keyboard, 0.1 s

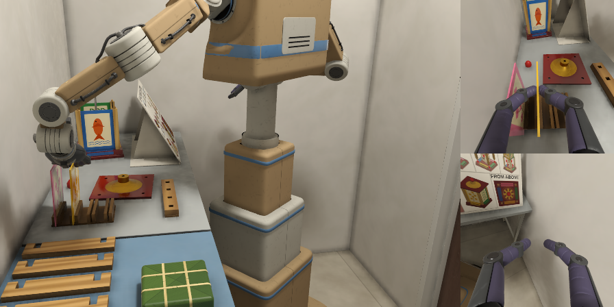R 15 347 1834, -64 64 44, 31 -31 90, 21, tips 0 -19 146, 0 19 147. L -419 398 1053, -19 56 81, 98 4 20, 0, tips 0 8 145, 0 -6 146. Base. Camera 1341, 1 32 95, 100 -2 0

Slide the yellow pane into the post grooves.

R> x1 L> r6 s1
